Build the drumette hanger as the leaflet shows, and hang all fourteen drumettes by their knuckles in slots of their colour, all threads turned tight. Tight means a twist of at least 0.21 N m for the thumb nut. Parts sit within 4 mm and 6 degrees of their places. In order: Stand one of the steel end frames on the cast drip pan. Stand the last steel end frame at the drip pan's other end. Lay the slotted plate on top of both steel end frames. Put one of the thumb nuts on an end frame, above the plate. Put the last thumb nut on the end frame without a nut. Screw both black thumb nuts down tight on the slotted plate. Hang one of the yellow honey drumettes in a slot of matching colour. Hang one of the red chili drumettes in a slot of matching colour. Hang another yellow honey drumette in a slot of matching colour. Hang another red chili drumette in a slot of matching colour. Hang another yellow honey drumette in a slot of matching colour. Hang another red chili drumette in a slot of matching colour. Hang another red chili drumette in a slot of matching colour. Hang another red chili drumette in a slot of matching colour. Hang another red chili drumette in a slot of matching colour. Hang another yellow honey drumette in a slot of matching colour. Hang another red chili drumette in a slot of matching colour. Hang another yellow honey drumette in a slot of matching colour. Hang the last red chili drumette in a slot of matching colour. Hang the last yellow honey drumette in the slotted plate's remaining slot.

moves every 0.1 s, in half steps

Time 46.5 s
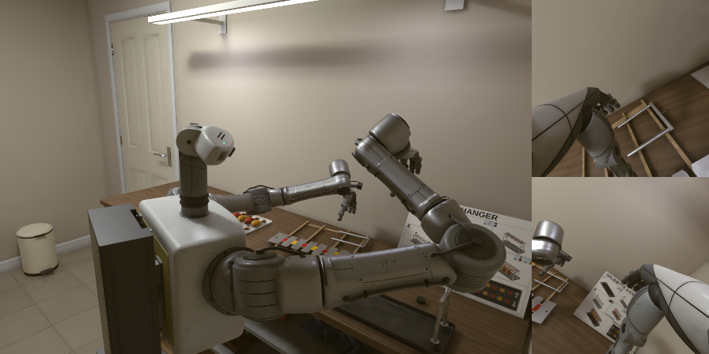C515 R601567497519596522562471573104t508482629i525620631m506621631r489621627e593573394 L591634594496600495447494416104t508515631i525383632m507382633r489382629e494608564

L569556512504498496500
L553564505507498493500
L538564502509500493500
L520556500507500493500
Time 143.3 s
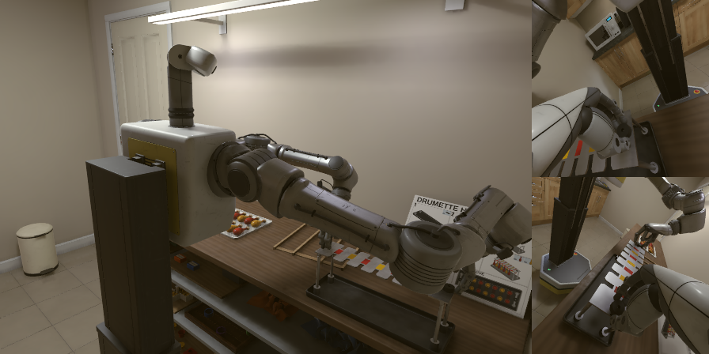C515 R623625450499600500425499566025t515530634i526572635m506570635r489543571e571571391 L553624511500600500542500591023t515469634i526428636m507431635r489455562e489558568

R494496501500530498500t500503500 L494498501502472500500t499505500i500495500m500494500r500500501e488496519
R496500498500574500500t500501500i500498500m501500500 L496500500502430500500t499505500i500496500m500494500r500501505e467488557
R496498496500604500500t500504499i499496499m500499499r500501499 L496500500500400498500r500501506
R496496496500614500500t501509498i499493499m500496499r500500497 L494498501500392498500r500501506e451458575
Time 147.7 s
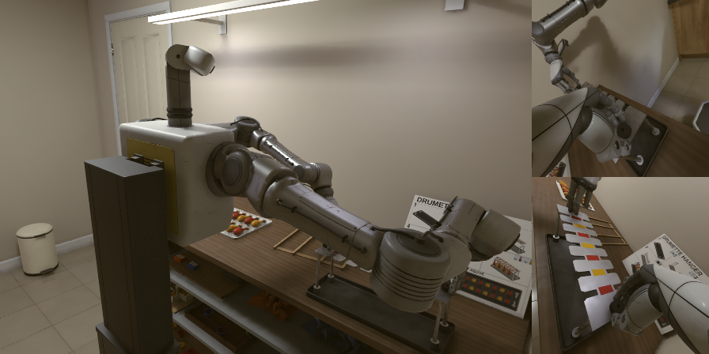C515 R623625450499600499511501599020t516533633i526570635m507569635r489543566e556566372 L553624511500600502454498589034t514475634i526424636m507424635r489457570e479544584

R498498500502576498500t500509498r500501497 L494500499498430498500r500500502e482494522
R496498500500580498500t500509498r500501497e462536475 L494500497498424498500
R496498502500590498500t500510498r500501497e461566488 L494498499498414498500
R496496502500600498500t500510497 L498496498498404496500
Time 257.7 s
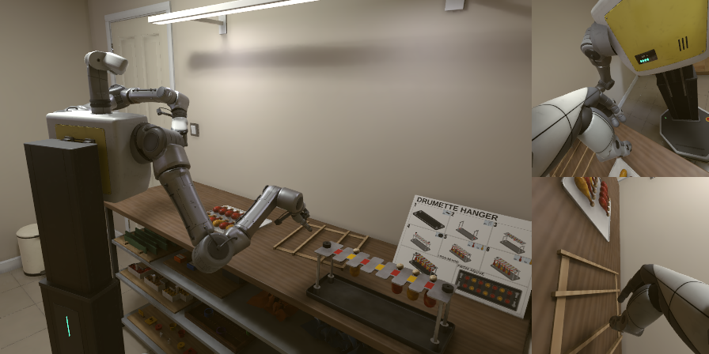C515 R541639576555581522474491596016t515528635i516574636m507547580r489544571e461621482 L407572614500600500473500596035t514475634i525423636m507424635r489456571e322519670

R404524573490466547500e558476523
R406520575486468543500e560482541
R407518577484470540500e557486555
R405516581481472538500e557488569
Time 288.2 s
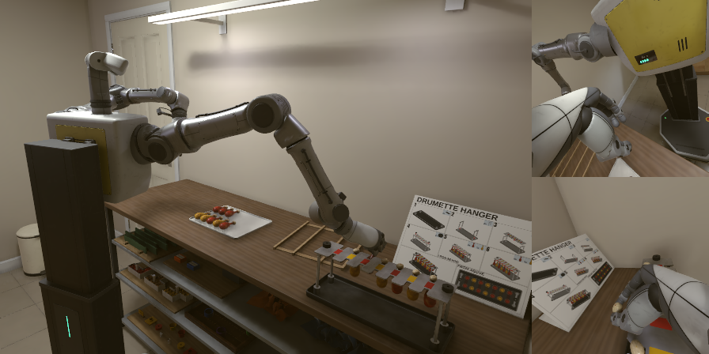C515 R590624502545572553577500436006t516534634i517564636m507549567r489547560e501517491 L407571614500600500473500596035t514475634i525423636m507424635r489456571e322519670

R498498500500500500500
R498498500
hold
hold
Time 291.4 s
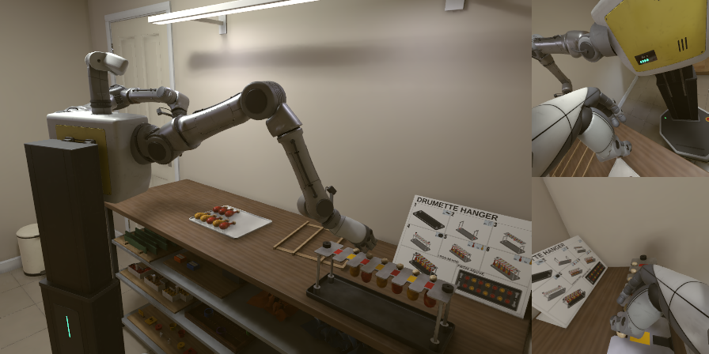C515 R579619500546573551571504429014t515529634i517571635m507547579r489543571e497509491 L407571614500600500473500596035t514475634i525423636m507424635r489456571e322519670

R459484578509526511500
R457490582511528513500
R456492584511530513500
R450496589511534513500e503496508
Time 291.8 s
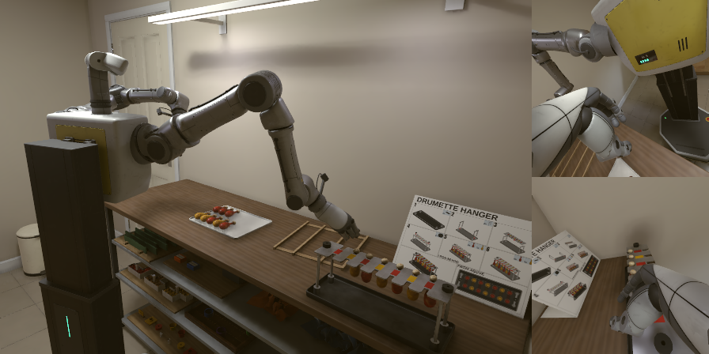C515 R571617518550573546554516417016t515528634i516574635m506547580r489543572e495503493 L407572614500600500473500596035t514475634i525423636m507424635r489456571e322519670

R444498593513538513500
R439500602515542515500
R438504608515544515500
R434508613518548516500
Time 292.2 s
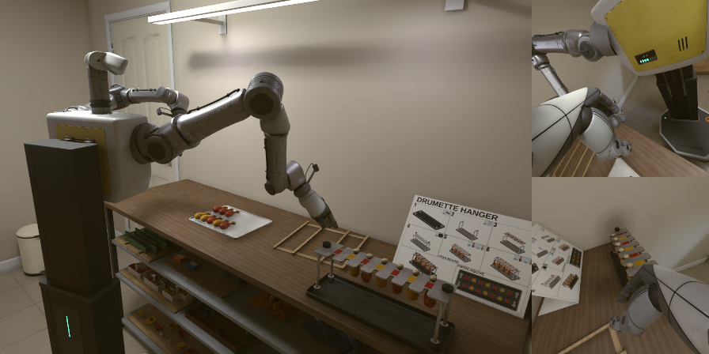C515 R559617540555574539525529408016t515528634i516574635m506547580r489543572e497506494 L407571614500600500473500596035t514475634i525423636m507424635r489456571e322519670

R434510611517550514500
R432514611519554514500
R432516609519556512500
R431520605519558510500
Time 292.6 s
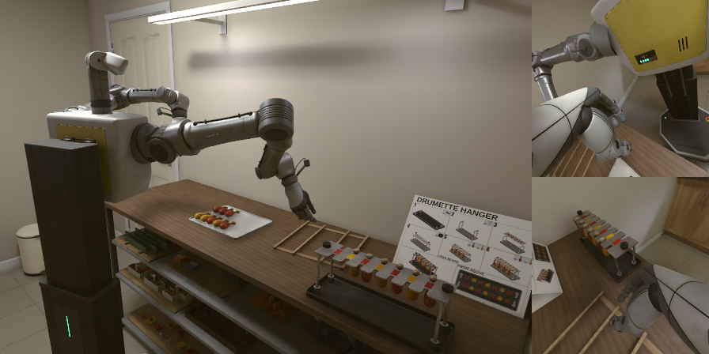C515 R546620562560576527487542410016t515528634i516574635m506547580r489543572e506524500 L407571614500600500473500596035t514475634i525423636m507424635r489456571e322519670

R435524598517560510500
R434528592517562510500
R436532586515562511500e523590580
R437534578513562509500e515580581
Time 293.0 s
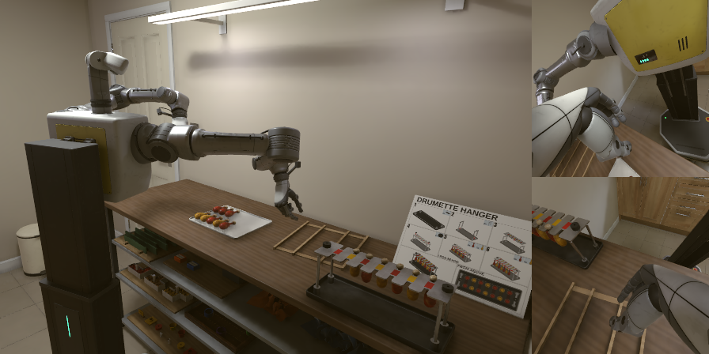C515 R534626578562578510452548427016t515528634i516574635m506547580r489543572e513544514 L407571614500600500473500596035t514475634i525423636m507424635r489456571e322519670

R437534576513560509500e508574582
R437536574511560511500
R437536574509560511500
R435540574507560513500
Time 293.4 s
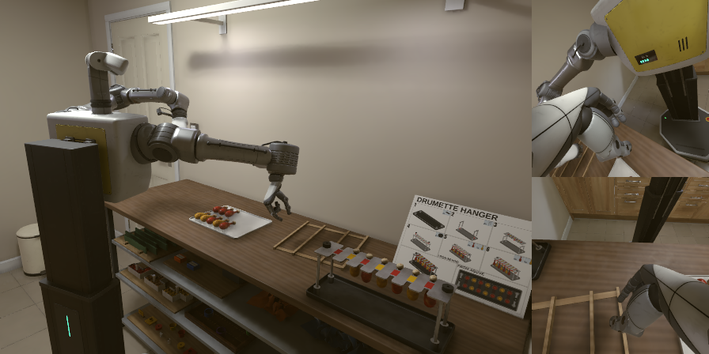C515 R520635595555583487420547463016t515528634i516574635m506547580r489543572e514558529 L407572614500600500473500596035t514475634i525423636m507424635r489456571e322519670

R433538580507560513500
R432534587507560515500
R428534593507558515500
R429528597508552517500
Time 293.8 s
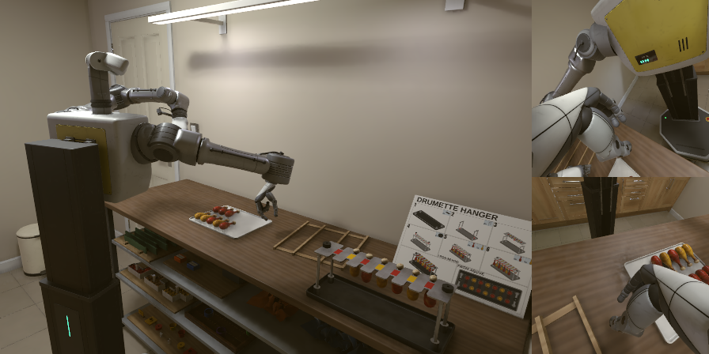C515 R505643613536589471408538502016t515528634i516574635m506547580r489543572e511570544 L407572614500600500473500596035t514475634i525423636m507424635r489456571e322519670

R429524601506548518500
R433518603506542518500
R435514604508538517500
R437512606508534517500
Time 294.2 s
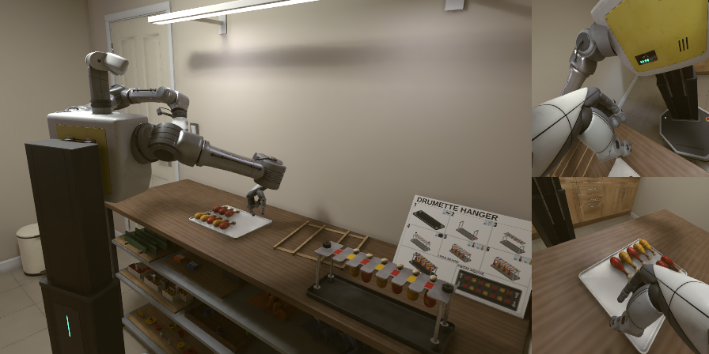C515 R491647635514593466408526531016t515528634i516574635m506547580r489543572e504579560 L407572614500600500473500596035t514475634i525423636m507424635r489456571e322519669

R437510604508532517500
R437510606508530517500e451520581
R439508606509528515500
R441508606509526515500
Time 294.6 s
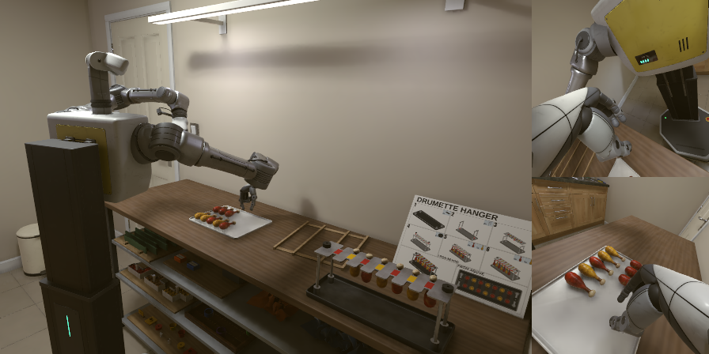C515 R479650655497595467414514548016t515528634i516574635m506547580r489543572e495584576 L407571614500600500473500596035t514475634i525423636m507424635r489456571e322519669

R443510604509524515500
R448514593511520513500
R455516580511516509500
R469518557509512505500
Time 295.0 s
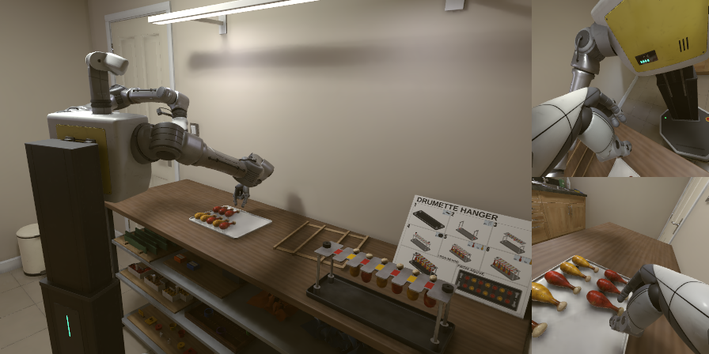C515 R467653677481595474422501562016t515528634i516574635m506547580r489543572e482586591 L407572614500600500473500596035t514475634i525423636m507424635r489456571e322519669

R481520534504508502500
R493514513504504500500
R498504502
hold
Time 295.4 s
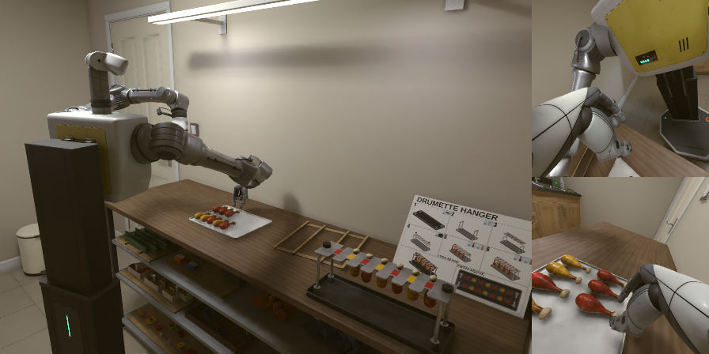C515 R466656680480595476423500564016t515528634i516574635m506547580r489543572e477587596 L407571614500600500473500596035t514475634i525423636m507424635r489456571e322519669

hold
hold
hold
R498516496500502500500
R497532494t501502500i500498500
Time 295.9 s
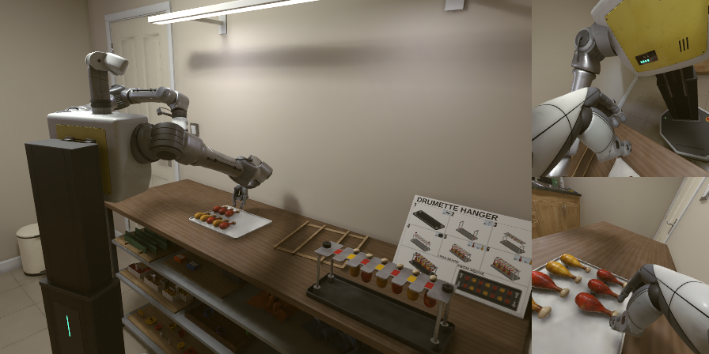C515 R466657680480595477424500564016t515528634i516574635m506547580r489543572e476587596 L407571614500600500473500596035t514475634i525423636m507424635r489456571e322519669

R497538494500502500500t501506500i500495500
R496530496
R496516496t501505500i500495500
R496502496t501504500i500495500
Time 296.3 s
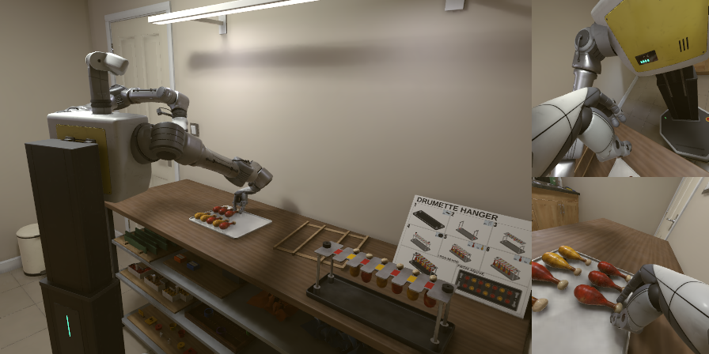C515 R466664680480595477424500565009t516533634i517569636m506547580r489543572e472588599 L407571614500600500473500596035t514475634i525423636m507424635r489456571e322519669

Rt501504500i500495500
Rt500502499i500497499
Rt501506498i501493498m500500498r500500498
Rt500509497i501492497m500500496r500500497
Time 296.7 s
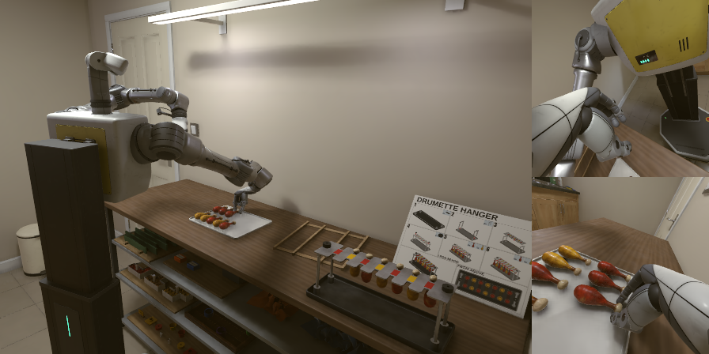C515 R466664680480595477424500565007t516534634i517567636m506547580r489543572e472588599 L407571614500600500473500596035t514475634i525423636m507424635r489456571e322519669

Rt501508498r500500497
Rt501509498i501492498m500500497r500500497
Rt501509498m500500497r500500497
Rt501509498i501493498m500500497r500500497
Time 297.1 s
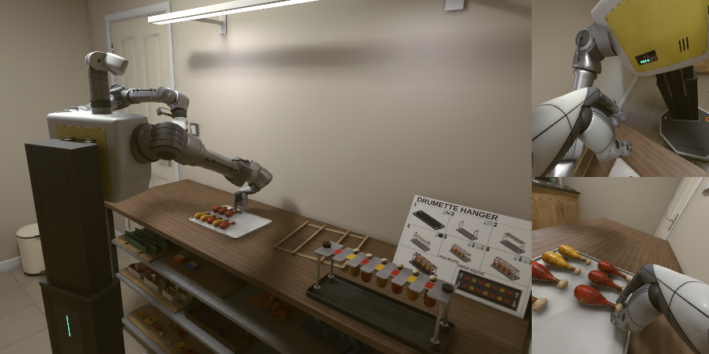C515 R466664680480595477424500565006t516535634i517566635m506548576r489543567e472588599 L407571614500600500473500596035t514475634i525423636m507424635r489456571e322519669

R498496496502500498500
R497490494509500491500t501509498m500500497r500501497
R495480492520500482500e560518434
R493468487534500473500t501508498i501493498m500500497r500501497
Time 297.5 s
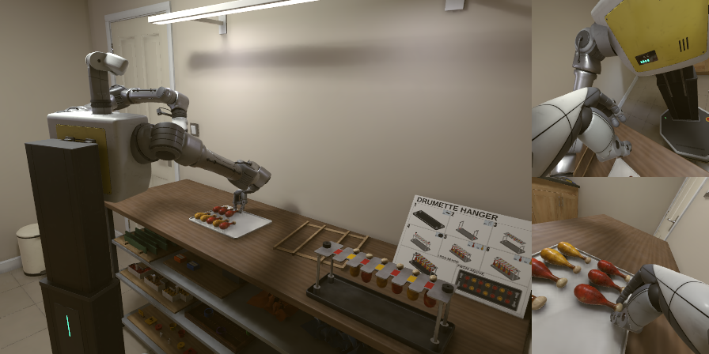C515 R466663681487598483424501565006t516535634i517566635m507548572r489544564e479591592 L407572614500600500473500596035t514475634i525423636m507424635r489456571e322519669

R491460485541500466500t500509498i501492498m500500497
R489458485547500464500t500509498m500500497r500501498
R487460487551500461500t500509498m500501497
R487462489549500461500t500508498r500501499
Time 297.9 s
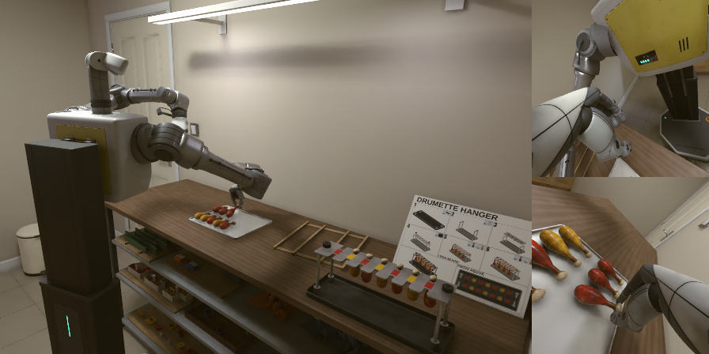C515 R466655679509599510424501565006t516535634i517567635m507548569r489545561e492594572 L407571613500600500473500596035t514475634i525423636m507424635r489456571e322519669

R487458491543500466500t500508497r500501499
R489452491539500468500t500508497
R491444489535500471500t500508497
R502444482522502478500t500508498
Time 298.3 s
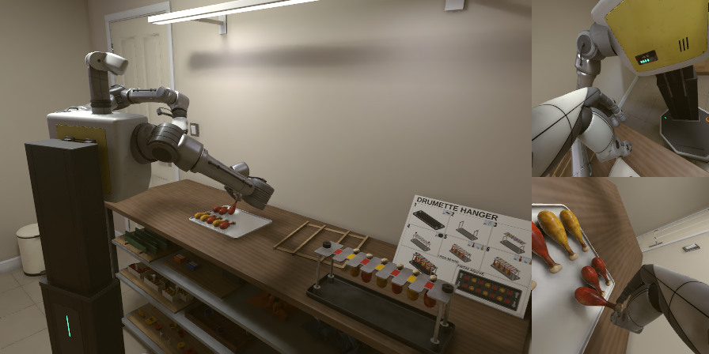C515 R465644678534585540424500565006t516535634i517566635m507549568r489546560e493600560 L407572614500600500473500596035t514475634i525423636m507424635r489456571e322519670

R520446474505506488500t500508498
R544454460489514493500t500508498
R567462444480522496500t500509498e532464477
R584470428476530498500t500509498
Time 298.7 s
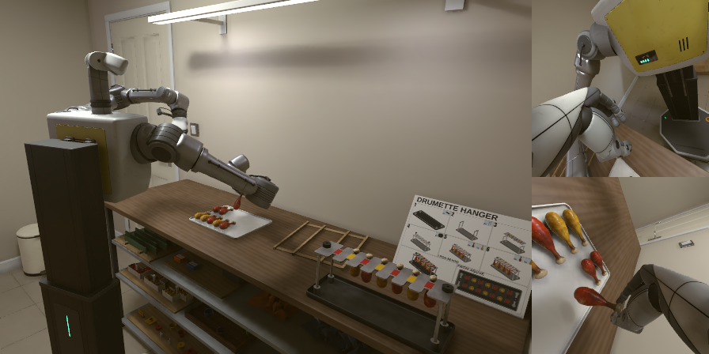C515 R473635670543584534430507572006t516535634i517566635m507549568r489546560e498596554 L407572614500600500473500596035t514475634i525423636m507424635r489456571e322519670

R591474419474534498500t500509498
R593478417472536501500t500509498
R595482417472538503500t500508498
R593486417474540504500t500508498
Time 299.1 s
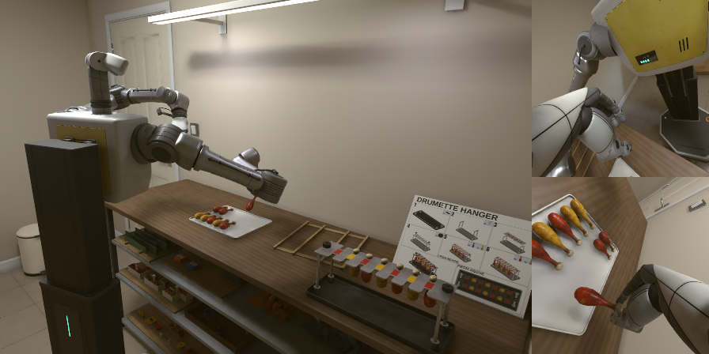C515 R492631652547588507449521584006t516535634i517566635m507549568r489546560e505586545 L407571613500600500473500596035t514475634i525423636m507424635r489456571e322519669

R595486417476542506500t500509497
R597486415480546506500t500509497
R596488413482548506500t500508498
R594488411486552505500t500508498
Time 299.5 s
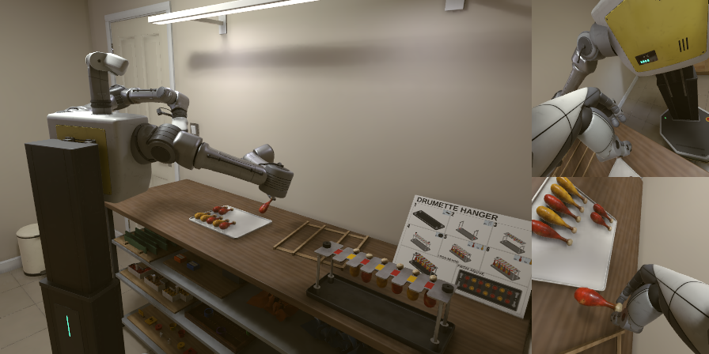C515 R512629634541589481476531592006t516535634i517567635m507549568r489546560e509578534 L407572614500600500473500596035t514475634i525423636m507424635r489456571e322519670

R592488409488556505500t500508498
R592488407490558505500t500509498
R590488407494560503500t500509498
R586490404496562496500t500508498
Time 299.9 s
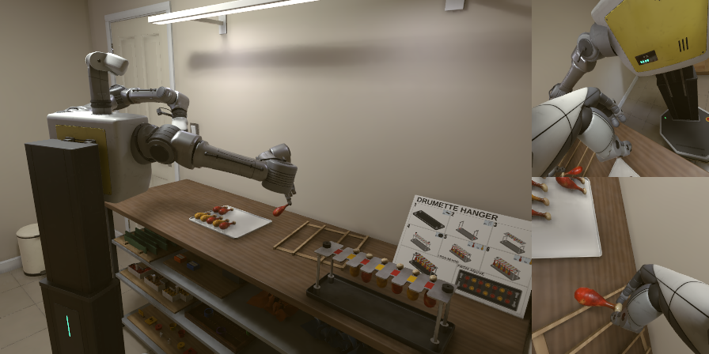C515 R531627614525589462513536592006t516535634i517566635m507549568r489546560e511570522 L407571614500600500473500596035t514475634i525423636m507424635r489456571e322519670

R581490400497562494500t500508497
R577490399497562490500t500508497
R573492397497562488500t500508498
R569492395497562484500t500508498
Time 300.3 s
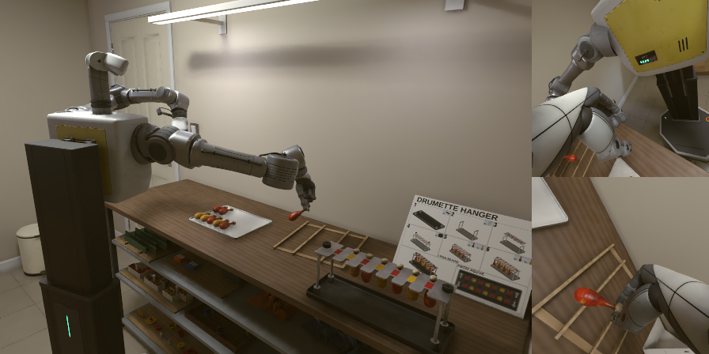C515 R545626595511588453549536579006t516535634i517566635m507549568r489546560e511564510 L407571614500600500473500596035t514475634i525423636m507424635r489456571e322519670

R566492391494562482500t500508498
R560494388492560479500t500509498
R558496384490560477500t500509498
R551496381488558475500t500508498
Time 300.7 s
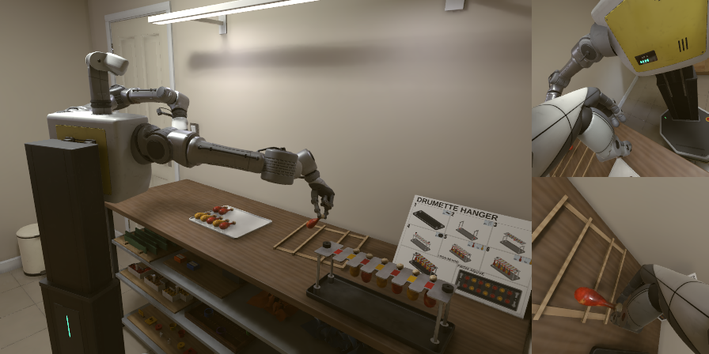C515 R560625569499585447585529544006t516535634i517566635m507549568r489546560e510558501 L407571614500600500473500596035t514475634i525423636m507424635r489456571e322519670

R549494379486556475500t500508498e494480476
R545496377484552475500t500508497e497486484
R541498376482552476500t500508497e497494488
R533500378480548478500t499508498
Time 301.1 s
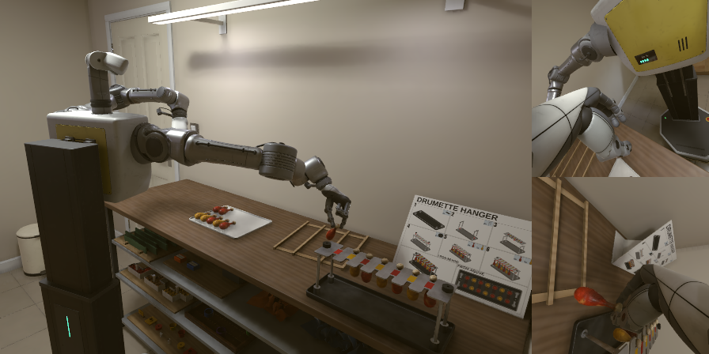C515 R569624544490580440599516505006t516535634i517566635m507549568r489546560e508553496 L407572614500600500473500596035t514475634i525423636m507424635r489456571e322519670

R525500383480544480500t499508498
R514500394482536484500t499508498
R504502409485528487500t499509498
R492500430489518491500t499509498
